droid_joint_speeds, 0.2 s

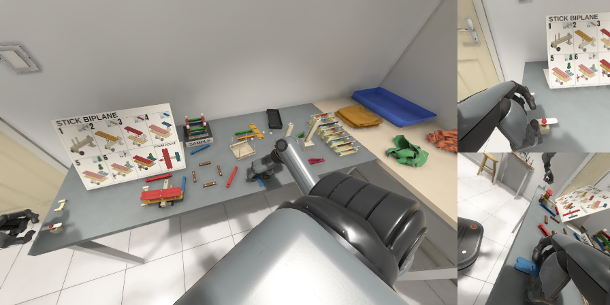R joints -26 21 26 124 66 -92 -64, 318 -392 0, -1 0 -100, 58 82 -1, 15, tips 17 24 107, 26 68 109, 6 44 75, -13 40 66. L joints 54 76 -74 75 141 -34 -19, 628 358 64, -7 -54 -84, -99 13 0, 9, tips 17 -28 108, 26 -64 109, 6 -43 75, -13 -40 67. Torso joints 637. Base. Camera 111 -49 609, 52 -41 -75, -62 -78 0

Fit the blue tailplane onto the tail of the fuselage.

[0.00, 0.00, 0.00, 0.00, 0.00, 0.00, 0.00, 0.92, 0.000, 0.013, 0.000, 0.001, -0.013, 0.000, 0.000, 0.000, 0.000, 0.000, 0.000, 0.000, 0.00, 0.00, 0.00, 0.00, 0.00, 0.00, 0.00, 0.91, 0.000, 0.000, 0.000, 0.000, 0.000, 0.000, 0.000, 0.000, 0.000, 0.000, 0.000, 0.000, 0.000, 0.000, 0.000, 0.00]
